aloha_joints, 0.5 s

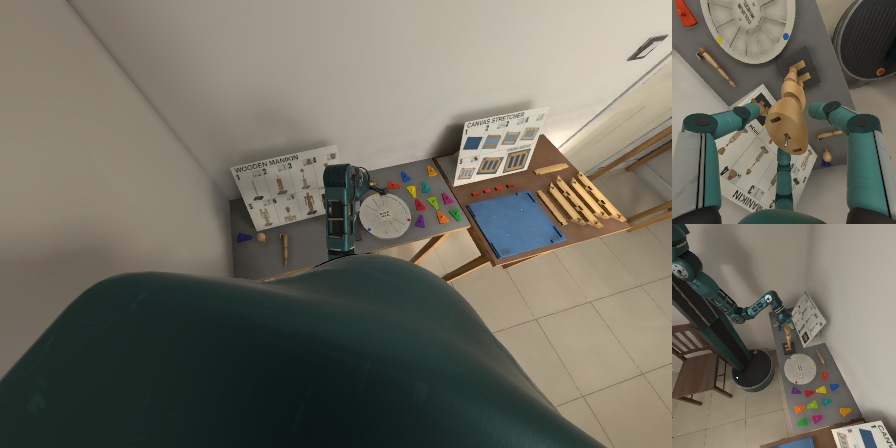R joints -25 15 110 -27 -88 -136, 498 146 1045, 13 10 -99, -91 41 -7, 65, tips 0 -41 152, 36 21 152, -35 20 152. Torso joints 830. Base. Head 23 64. Camera 88 25 1704, 41 18 -90, 39 -92 0
[-0.437, 0.269, 1.919, -0.476, -1.542, -2.376, 0.44, 0.000, -0.041, 0.152, 0.036, 0.021, 0.152, -0.035, 0.020, 0.152, 0.830, 0.000, 0.000, 0.000, 0.404, 1.109]

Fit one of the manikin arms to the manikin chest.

[-0.437, 0.319, 1.984, -0.477, -1.643, -2.428, 0.45, 0.000, -0.041, 0.152, 0.036, 0.021, 0.152, -0.035, 0.020, 0.152, 0.830, 0.000, 0.000, -0.001, 0.404, 1.109]
